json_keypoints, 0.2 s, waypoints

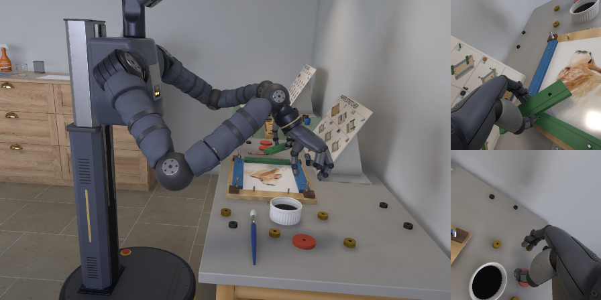R 601 -300 153, 0 0 -100, 98 -18 0, 46, tips 15 17 124, 24 78 126, 6 78 125, -10 40 66, -21 39 60. L 573 128 100, 1 0 -100, -77 64 0, 31, tips 15 -24 124, 24 -69 126, 7 -69 125, -10 -42 57, -22 -41 52. Base. Camera 420 -1220 501, -5 95 -31, 100 6 4
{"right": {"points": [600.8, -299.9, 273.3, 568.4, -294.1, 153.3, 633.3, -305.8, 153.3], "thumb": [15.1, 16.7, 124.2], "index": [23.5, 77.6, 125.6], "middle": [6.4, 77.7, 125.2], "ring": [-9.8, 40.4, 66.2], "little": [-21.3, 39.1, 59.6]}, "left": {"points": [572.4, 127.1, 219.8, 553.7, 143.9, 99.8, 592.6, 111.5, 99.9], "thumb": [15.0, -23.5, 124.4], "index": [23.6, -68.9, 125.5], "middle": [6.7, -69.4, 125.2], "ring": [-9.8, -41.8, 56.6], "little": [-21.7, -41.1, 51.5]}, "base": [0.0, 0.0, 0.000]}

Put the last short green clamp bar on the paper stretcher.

{"right": {"points": [600.8, -300.1, 273.3, 568.4, -294.2, 153.3, 633.2, -305.9, 153.3], "thumb": [15.4, 16.6, 123.9], "index": [23.4, 77.3, 126.1], "middle": [5.7, 77.7, 124.9], "ring": [-9.8, 40.3, 66.2], "little": [-20.7, 39.4, 59.8]}, "left": {"points": [560.9, 64.5, 221.7, 549.5, 78.5, 101.7, 572.1, 50.3, 101.7], "thumb": [17.1, -42.9, 119.6], "index": [22.8, -57.6, 122.6], "middle": [6.2, -60.0, 122.2], "ring": [-10.8, -42.8, 55.6], "little": [-21.7, -42.1, 50.6]}}
